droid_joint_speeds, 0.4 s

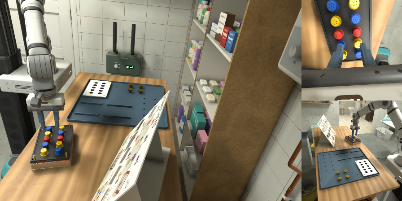R joints 64 39 85 0 55 13, 324 -552 102, 1 -1 -100, -98 -21 0, 36. Torso joints 485. Base. Camera 643 -1196 614, 4 86 -50, 99 1 10

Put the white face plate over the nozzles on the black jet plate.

[-0.21, -0.42, 0.73, 0.00, -0.30, 0.32, 0.68, 0.000, 0.000, 0.000, 0.000]
